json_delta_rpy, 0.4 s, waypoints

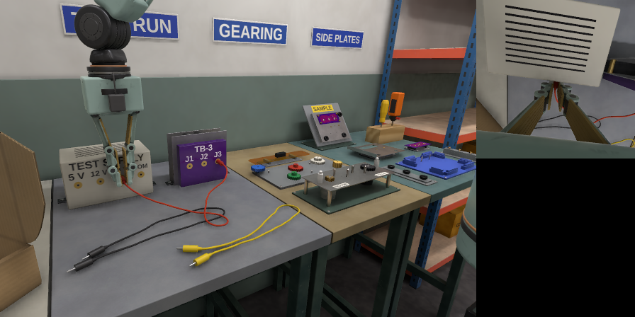R 741 -604 78, -1 1 -100, -100 0 1, 11. Base. Camera 841 132 355, -48 -82 -31, -86 50 1

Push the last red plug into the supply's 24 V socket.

{"arm": {"position": {"x": -0.8, "y": -12.7, "z": 0.1}, "rotation": {"roll": -0.4, "pitch": -0.4, "yaw": 0.0}, "grip": 0.00}, "base": {"forward": -0.1, "left": 0.1, "turn_left": 0.1}}
